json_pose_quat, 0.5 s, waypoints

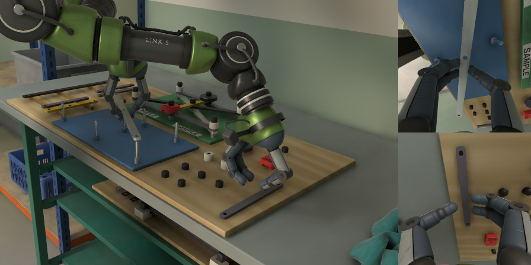R 420 -529 45, -1 0 -100, -5 100 0, 22, tips 0 -20 129, 12 19 131, -12 19 131. L 413 -136 81, -5 2 -100, 90 -44 -6, 10, tips 0 13 144, 12 -14 146, -12 -14 146. Base. Camera -155 -964 429, 65 66 -37, 72 -69 4
{"right": {"position": [0.420, -0.529, 0.045], "rotation": [0.003, 0.023, -1.000, -0.001], "gripper": 0.022, "thumb": [0.000, -0.020, 0.129], "index": [0.012, 0.019, 0.131], "middle": [-0.012, 0.019, 0.131]}, "left": {"position": [0.413, -0.136, 0.081], "rotation": [0.022, -0.847, -0.530, 0.018], "gripper": 0.010, "thumb": [0.000, 0.013, 0.144], "index": [0.012, -0.014, 0.146], "middle": [-0.012, -0.014, 0.146]}, "base": [0.000, 0.000, 0.000]}

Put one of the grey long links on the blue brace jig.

{"left": {"position": [0.413, -0.137, 0.076], "rotation": [0.024, -0.848, -0.529, 0.018], "gripper": 0.000, "thumb": [0.000, -0.006, 0.135], "index": [0.012, 0.005, 0.138], "middle": [-0.012, 0.005, 0.138]}}
